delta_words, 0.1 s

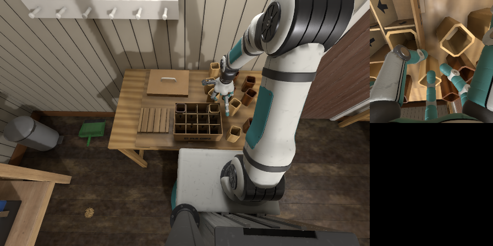R 196 749 508, 3 100 3, 86 -4 50, 33, tips 0 -24 147, 112 -36 129, 15 20 147, -15 20 147, -113 -37 129. Base. Camera 902, 0 91 42, 100 0 0

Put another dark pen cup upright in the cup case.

R right 26 down 5 away 38 tipnear 1 cw 9 tipleft 1 close 1t500500500i500500500m500500500r500500500l500500500 B500500500
